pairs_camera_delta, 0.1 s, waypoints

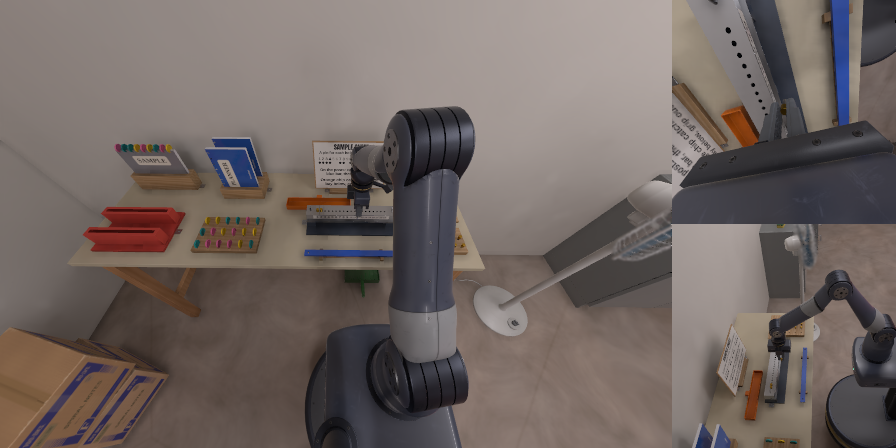R 82 -45 804, 0 62 78, -1 78 -62, 10. Base. Head 0 52. Camera 723, 0 -62 -79

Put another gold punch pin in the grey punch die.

position x=-50 y=-17 z=+5 rotation rx=+0.0 ry=-0.1 rz=+0.1 grip=-10 | base forward=+0 left=+1 turn_left=+0.0 | head pan=-0.1 tilt=+0.0
